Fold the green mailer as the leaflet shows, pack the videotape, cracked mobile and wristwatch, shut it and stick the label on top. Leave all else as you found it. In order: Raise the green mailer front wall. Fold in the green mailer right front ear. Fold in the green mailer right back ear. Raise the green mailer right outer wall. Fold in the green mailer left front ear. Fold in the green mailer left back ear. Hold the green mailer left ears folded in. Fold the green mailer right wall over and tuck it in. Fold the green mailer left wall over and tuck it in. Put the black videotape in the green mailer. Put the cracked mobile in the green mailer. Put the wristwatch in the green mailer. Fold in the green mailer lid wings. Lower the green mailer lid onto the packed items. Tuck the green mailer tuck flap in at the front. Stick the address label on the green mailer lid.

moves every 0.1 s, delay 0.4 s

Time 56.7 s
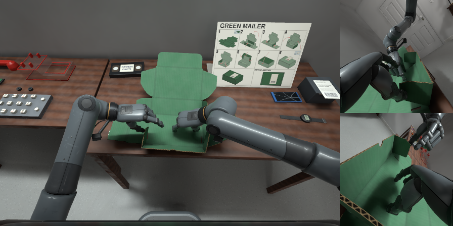C554 R516655344499598521401496512045t515504623i527587625m506544570r487541562e605592275 L482635337551586507414551493047t517497623i527410625m506456575r487460567e425620250 E500554

Rr500500501
Rm500500501
hold
hold
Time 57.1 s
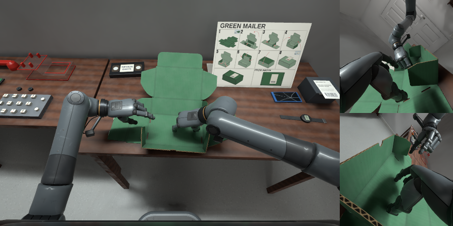C554 R516655344499598521401496512045t515504623i527588625m506544572r487540564e605592275 L474636347556581518418557499048t517498623i527410625m506456575r487460567e424619254 E500554

L500501502
L500501503
hold
L500502503
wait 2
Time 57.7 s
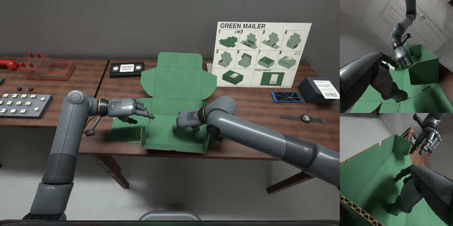C554 R516655344499598521401496512045t515504623i527588625m506544573r487540565e605592275 L473636347556581518418557499048t517498623i527410625m506456575r487460567e424620255 E500554

hold
L497504511501499499500
L493509523503499499500
L490512533505499498500
L487515539506498498500
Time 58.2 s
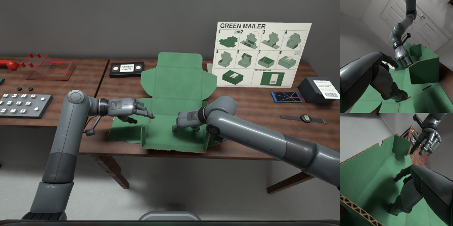C554 R516655344499598521401496512045t515504623i527588625m506544573r487540565e605592275 L473636348556581518418557499048t517498623i527410625m506456575r487460567e424619255 E500554

L485517543506497498500
L485517545506497497500
L488516544506498498500
L495514540506498498500
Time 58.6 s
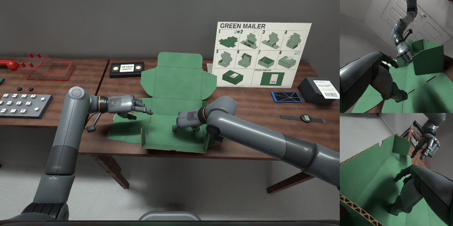C554 R516655344499598521401496512045t515504623i527588625m506544573r487540565e605592275 L471639356557579522419558501048t517498623i527410625m506456575r487460567e425618262 E500554

L509506524
L522496506
L524483491
L521474482
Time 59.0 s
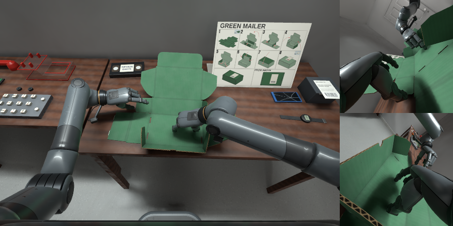C554 R516655344499598521401496512045t515504623i527588625m506544573r487540565e605592275 L465646374560574531421562504048t517498623i527410625m506456575r487460567e425612278 E500554

L524474481
L531479485t500497501e503510481
L538487490t500496501e501506488
L540497496e505503495
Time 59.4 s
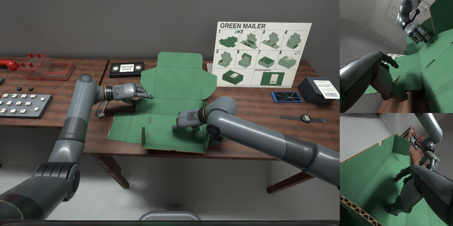C554 R516655344499598521401496512045t515504623i527587625m506544573r487540565e605592275 L471644379560572534422562505050t517499623i527410625m506456575r487460567e429611281 E500554

L539508503e505499504
L536515508t501497500e505497510
L526519510e503495512
L516517509t501497500e499495511
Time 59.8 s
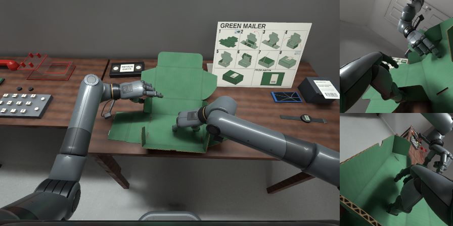C554 R516655344499598521401496512046t515504623i527587625m506544573r487540565e605592275 L484634371559573535422562504050t516500624i527410625m506456575r487460567e429616272 E500554

L501505503e493497502
L488491496
L475483493t500501500
L465483492499500501500
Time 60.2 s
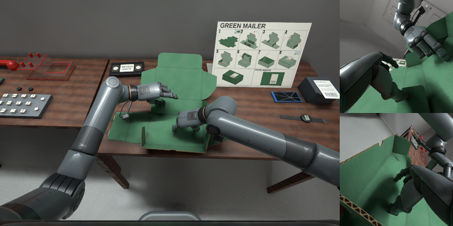C554 R516655344499598521401496512045t515504623i527588625m506544573r487540565e605592275 L498638373560573534422562504048t517497624i527410625m506456575r487460567e431615276 E500554

L459484491497501505500t500502500
L458486488494502510500
L461488487490500512500
L465489487487497511500
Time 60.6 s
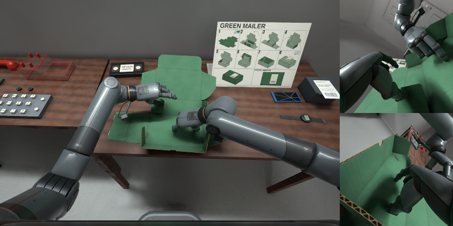C554 R516655344499598521401496512045t515504623i527588625m506544573r487540565e605592275 L494636372560572534422562504046t517496624i527410625m506456575r487460567e427614274 E500554

L472490488485495507500
L477492489484493504500
L480493491484491503500
L481493492485491503500
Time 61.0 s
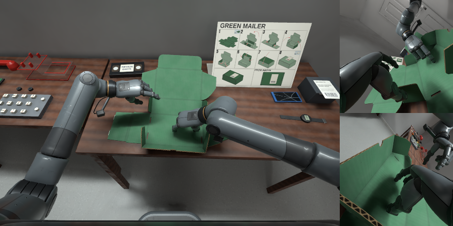C554 R516655344499598521401496512045t515504623i527588625m506544573r487540565e605592275 L478630367552580529416554502048t517497624i527410625m506456575r487460567e415611271 E500554

L482493491486491502500
L484495492487492502500
L490497497492495501500
hold
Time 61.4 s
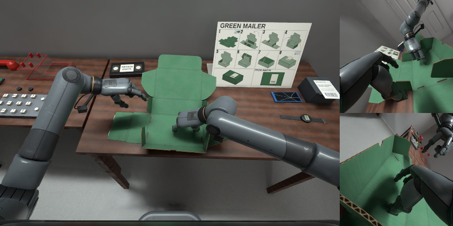C554 R516655344499598521401496512045t515504623i527588625m506544573r487540565e605592275 L465626360541590513412543480048t517497624i527410625m506456575r487460567e407609268 E500554

L500501501499500500500
hold
hold
hold
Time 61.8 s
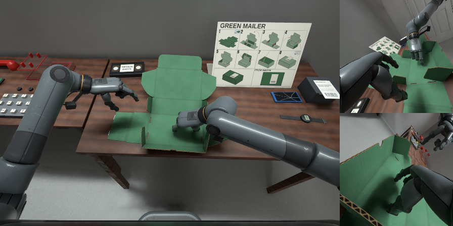C554 R516655344499598521401496512045t515504623i527588625m506544573r487540565e605592275 L458623356538593501414536464048t517497624i527410625m506456575r487460567e403607265 E500554

Lt500502500i500497500m500500504
Lt500507500i501492500m500495522
Lt500512499i501487499m500471542
Lt500513498i501488498m500448541
Li501493498m500446524
Lm500467506
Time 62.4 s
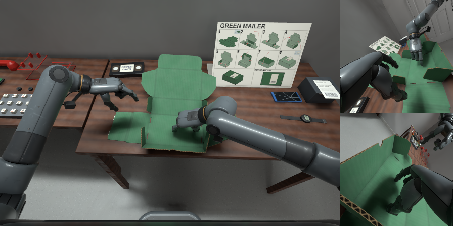C554 R516655344499598521401496512045t515504623i527588625m506544573r487540565e605592275 L458623356538593501414535464049t517498624i528409625m506456576r487460567e403607265 E500554

Lm500484500
hold
hold
hold
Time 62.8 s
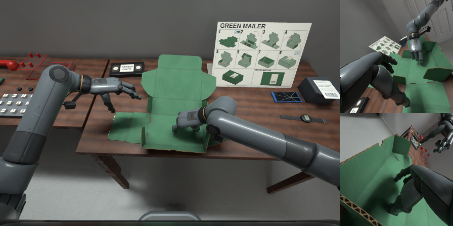C554 R516655344499598521401496512045t515504623i527588625m506544573r487540565e605592275 L458623356538593501414535464093t517511622i529395624m506409624r487460567e403607265 E500554

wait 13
L503503506494496496500
L506505509489493492500
L507506511487491490500
L507506510487491490500
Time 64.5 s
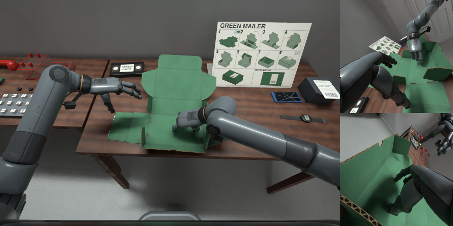C554 R516655344499598521401496512045t515504623i527588625m506544573r487540565e605592275 L458623356538593501414535464096t517513622i529394623m506393625r487460567e403607265 E500554

L506506510487491490500
L507506510487491490500
L507506509487491490500
L507506509487491490500
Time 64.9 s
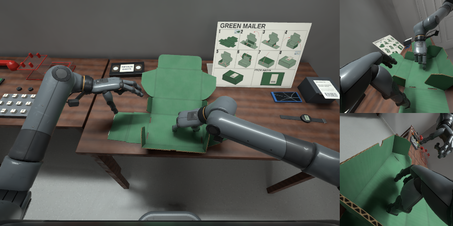C554 R516655344499598521401496512045t515504623i527588625m506544573r487540565e605592275 L460624358547588493421538452096t517513622i529394623m506393625r487460567e405608267 E500554

L506507510487491490500
L507507510487491490500
L507506509487491490500
L507506509487491490500
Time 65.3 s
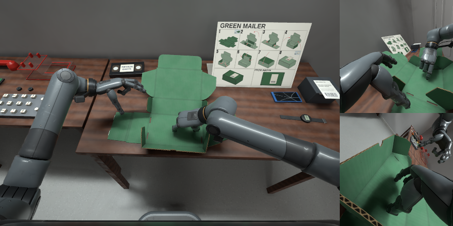C554 R516655344499598521401496512045t515504623i527588625m506544573r487540565e605592275 L463626361559579484432538437096t517513622i529394623m506393625r487460567e409610268 E500554

L506507509487490490500
L507507508487491491500
L507507508487491491500
L507507508487491490500
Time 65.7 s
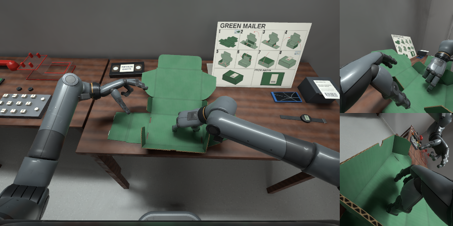C554 R516655344499598521401496512045t515504623i527588625m506544573r487540565e605592275 L467628364574563478449532420096t517513622i529394623m506393625r487460567e413612269 E500554

L507507508487491490500
L507507508487491490500
L508508508487491490500
L508507508487491490500
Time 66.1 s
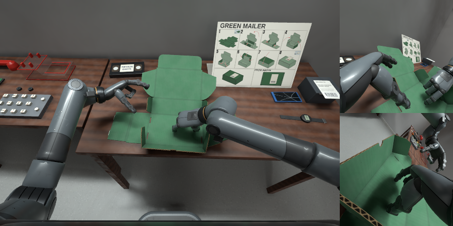C554 R516655344499598521401496512045t515504623i527588625m506544573r487540565e605592275 L470629367584549478463522410096t517513622i529394623m506393625r487460567e417614268 E500554

L508508507487491491500
L509511504488492492500
L509516496493495495500
L508517490497498498500
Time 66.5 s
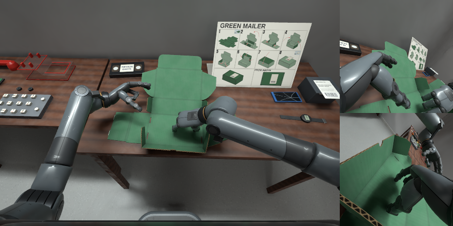C554 R516655344499598521401496512045t515504623i527588625m506544573r487540565e605592275 L473631370594529482480506402096t517513622i529394623m506393625r487460567e421616266 E500554

L504508487
L500499485
L499494483
L498493481500500500500
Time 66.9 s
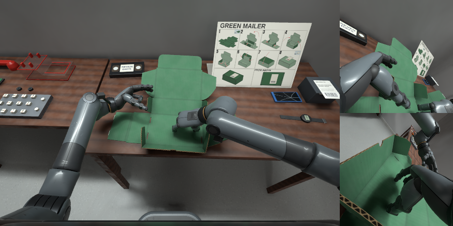C554 R516655344499598521401496512045t515504623i527588625m506544573r487540565e605592275 L477635371598516489490492401096t517513622i529394623m506393625r487460567e425618263 E500554

L498495480
L498498479
L498501479
L498503479
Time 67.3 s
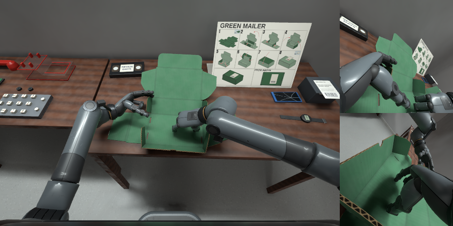C554 R516655344499598521401496512045t515504623i527588625m506544573r487540565e605592275 L478636364598515490491491401096t517513622i529394623m506392624r487460567e425620256 E500554

L498506479m500502501
L498509480
L499510482m500502501
L499511485499500500500
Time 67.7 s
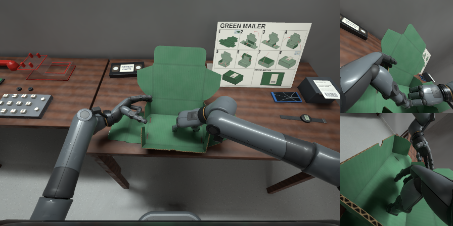C554 R516655344499598521401496512045t515504623i527588625m506544573r487540565e605592275 L477633354598515490492492401096t517513622i529394623m506392624r487460567e424620246 E500554

L499510493501500500500
L500509500503501500500
L500507506504501500500
L500505510504500500500m500503500
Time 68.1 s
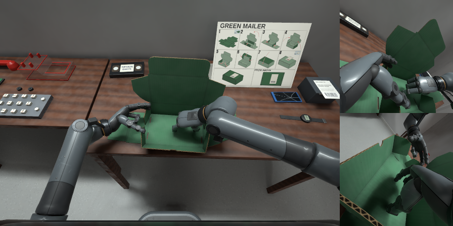C554 R516655344499598521401496512045t515504623i527588625m506544573r487540565e605592275 L476635345598515491492492401096t517513622i529394623m506394625r487460567e424620237 E500554

L501504513504500499500
L502504514504500499500t496499500m500500499
L502504514505500500500t495499500m500498499
L501504513505500500500t496491502i499508502m500502500
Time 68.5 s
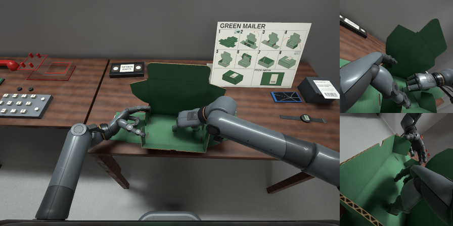C554 R516655344499598521401496512045t515504623i527588625m506544573r487540565e605592276 L476636343598516491491498400096t519513622i529394623m506392625r487460567e425620236 E500554

L500505509503500500500t496486501i499513501m500508500
L500505505502500500500t497484501i499515501m500513500
L500506502502500500500t498488500i499512500m500513500
L500506501502500500500t499489500i499512500m500513500
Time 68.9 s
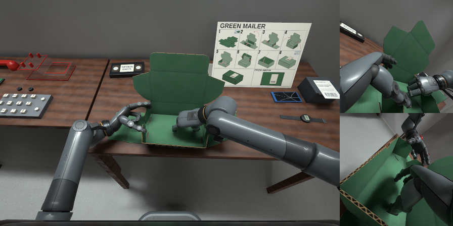C554 R516655344499598521401496512045t515504623i527588625m506544573r487540565e605592275 L476636348599515492491506401096t520513622i529394623m506395625r487460567e427621240 E500554

L500505502502500500500t499487500i499512500m500513501
L501505502t498487500i499512500m500512501
L501505502501500500500t499489500i499512500m500512500e498500501
L500506501502500500500t499491500i499512500m500512500e495499501
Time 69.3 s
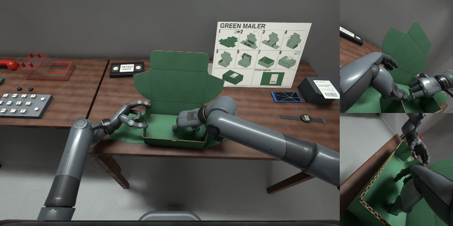C554 R516655344499598521401496512045t515504623i527588625m506544573r487540565e605592275 L476637350599515493491512401071t518496624i527411625m506405624r487460567e428621242 E500554

L500505501502500500500t499491500i499511500m500513500e494499501
L500505501501500500500t498491500i499506500m500513500e494499501
L500505501501500499500t499496499i500504499m500507499e497499501
L500505501502500500500t499497500i500501500m500508499
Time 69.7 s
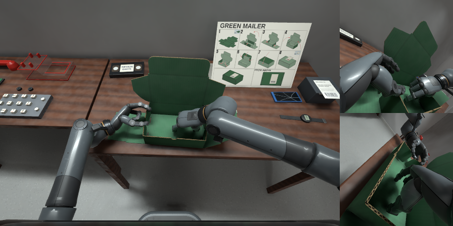C554 R516655344499598521401496512045t515504623i527588625m506544573r487540565e605592275 L476637350599515494491515402042t518481624i526426625m506419625r487460567e428621242 E500554

L500505500502500500500t500498499i500502499m500504498r500500499
L500505500501500500500t499498499m500504498r500500498
L500506501501500500500t499498499i500502500m500503499r500500497
L500506501501500500500r500500497
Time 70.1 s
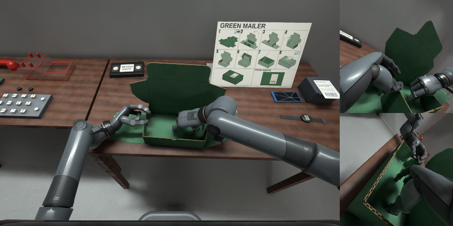C554 R516655344499598521401496512045t515504623i527588625m506544573r487540565e605592275 L476638350599515494492519402021t517471624i525436625m506430626r487460567e426621242 E500554

hold
hold
L499505501500500500500m500504499r500499498
L499506500501500500500
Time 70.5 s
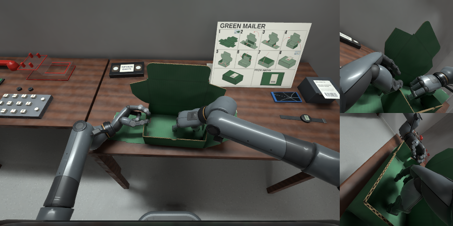C554 R516655344499598521401496512045t515504623i527588625m506544573r487540565e605592275 L476638349599515495492522403016t519467623i525438624m506432625r487460565e426621242 E500554

L500507500501500500500
L500507500501500500500
L500507500501500500500
L500507500501500500500
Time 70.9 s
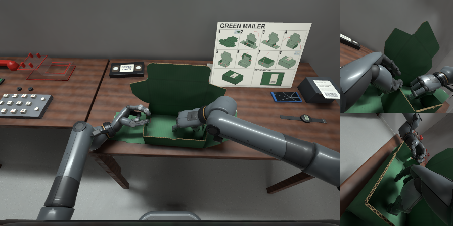C554 R516655344499598521401496512045t515504623i527588625m506544573r487540565e605592275 L476639349599515495492524403015t519466622i525439624m506432625r487460562e427621242 E500554

L502507500
L505507500
L508508500
L509508500e497500499
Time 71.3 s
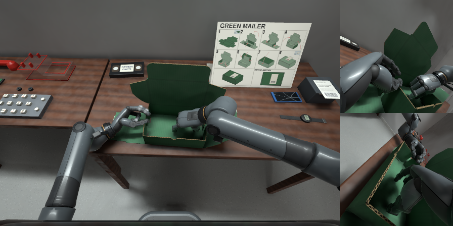C554 R516655344499598521401496512045t515504623i527588625m506544573r487540565e605592275 L476639349599515496492527404012t519464622i525439624m506431625r487459561e428621242 E500554

L508508500498500500500
L507508501
hold
hold
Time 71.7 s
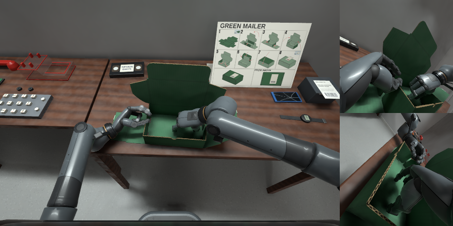C554 R516655344499598521401496512045t515504623i527588625m506544573r487540565e605592275 L478639349599514496492528404011t520463621i525439624m506432625r487459561e429622242 E500554

hold
R505501499
R508488499
R510469500
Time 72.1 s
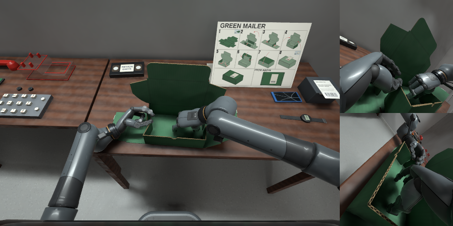C554 R516655344499598521401496512045t515504623i527588625m506544573r487540565e605592276 L480640349599514496492528404011t520463622i525439624m506434624r487459561e428621242 E500554

R510455499t500499500i500501500m500500502r500500502
R511451499t500499500
R515451499499499501500m500500501
R526459498497499503500
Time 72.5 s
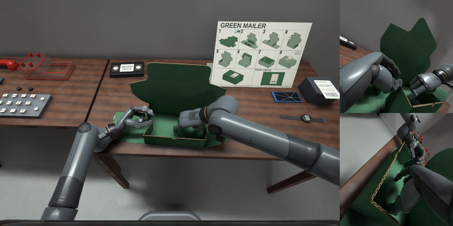C554 R517653343499598520401497513047t516503623i527589625m506544573r487540565e607591274 L481639348599514496492528404012t519465622i525439624m506434624r487459561e428621241 E500554

R538468497495499506500
R547476497493499509500
R551481497492499510500
R550485497492499510500
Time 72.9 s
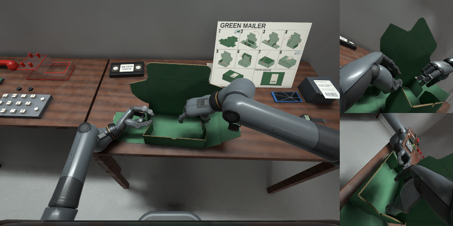C554 R523633342499598520401496512048t516503623i528590625m506544575r487540567e614580274 L481639348599514496492528404012t519465622i525439624m506435624r487459561e428621242 E500554

R547486498493499509500
R540488499494499508500
R530492499495499506500e503491492
R517497500e501496497
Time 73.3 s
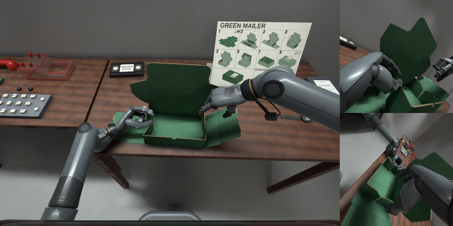C554 R541621340487598512402486512048t516503623i528590625m506544575r487540567e623565264 L480640348599514496492528404012t519465622i525439624m506434624r487459561e428621242 E500554

R506499501498500501500e500499500
hold
hold
hold
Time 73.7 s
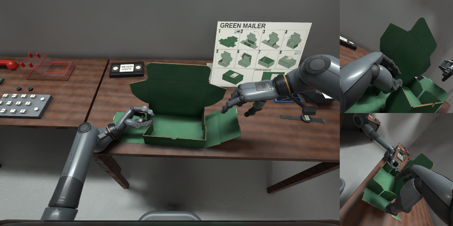C554 R557615338475597504404475512048t516503623i528590625m506544575r487540567e625560257 L480640348599515496492528404012t519465622i525439624m506434624r487459561e428621242 E500554

hold
hold
R500501500
hold
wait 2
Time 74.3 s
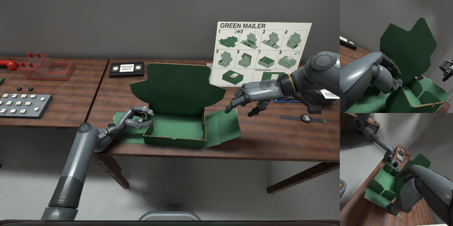C554 R559615338474597502404474513048t516503623i528590625m506544575r487540567e625560257 L480640348599515496492528404012t519465622i525439624m506434624r487459561e428621242 E500554

Rt500499500i500501500
Rt500496500i500505500m500501511
Rt500491500i501510500m500515534
Rt501487499i501510500m500538546
Rt501489498i501510498m500557534
Rm500541515
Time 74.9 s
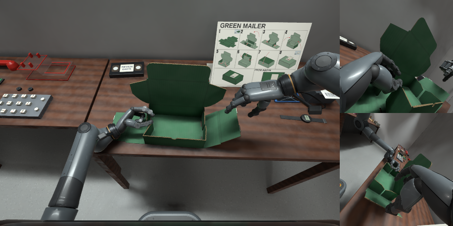C554 R559615338474597502404474513049t516502623i528591625m506544575r487540567e626560256 L481640348599514496492528404012t519465622i525439624m506434624r487459561e428621242 E500554

Rm500526501
Rm500512499
hold
hold
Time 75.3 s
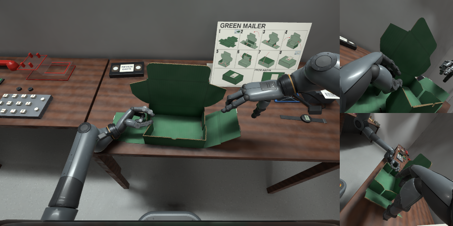C554 R559615338474597502404474513091t517489622i529603624m506590625r487540567e626560256 L481640348599514496492528404012t519465622i525439624m506434624r487459561e428621242 E500554

hold
hold
hold
hold
hold
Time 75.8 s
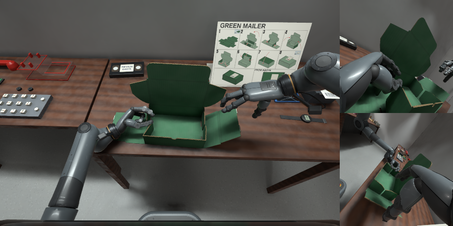C554 R559615338474597502404474513096t517487622i529602625m506607624r487540567e626560256 L481640348599514496492528404012t519465622i525439624m506434624r487459561e428621242 E500554

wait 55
R509507500501500504500t500512502i500496500m500494500
R520514499501500510500t500518502i499491500m500489500
R529521498502500514500t500517501i499490500m500487500
R533527499502500516500t500513500i499493499m500487500
R533534499502500517500i499492499m500488500
R528538499502499517500t500506500i499490499m500488500
R514539499501499514500t500508500i501500500m500499500e486532508
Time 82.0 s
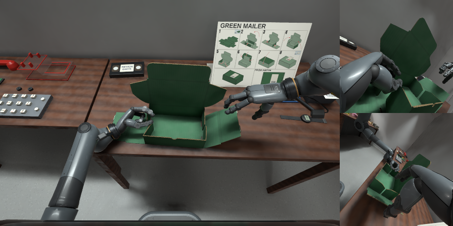C554 R563618337468595503406468512086t517497623i528598626m506601624r487540567e626562254 L481640348599514496492529404012t519465622i525439624m506434624r487459561e428621242 E500554

R497533501500500510500t500518498i500497500m500496499r500500498e487525509
R482514503500500507500t500501500m500499500r500500499
R471495503501500505500t500507499i499490499m500492499r500500498
R466486504501500504500t500491501i500497500m500499501r500500501
